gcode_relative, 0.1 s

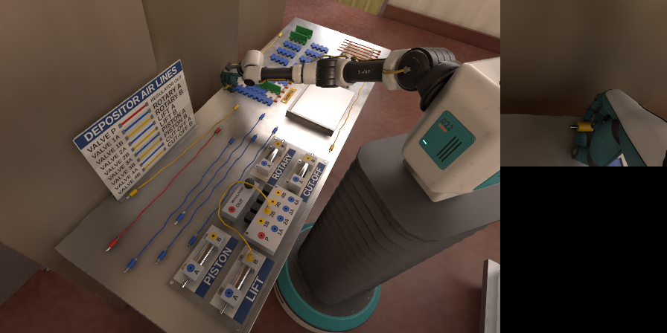R 352 -767 845, 23 7 -97, 28 -96 0, 10, tips 18 29 106, 18 65 107, 6 43 74, -10 40 66, -21 40 59. Base. Camera 623 235 1688, -23 -54 -81, -95 31 7

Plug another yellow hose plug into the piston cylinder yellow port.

G91 G1 X0.0 Y0.0 Z0.0 A0.0 B0.0 C0.0 S9.3
M100 (thumb) -0.6 3.0 0.4
M100 (index) 0.0 -1.9 0.5
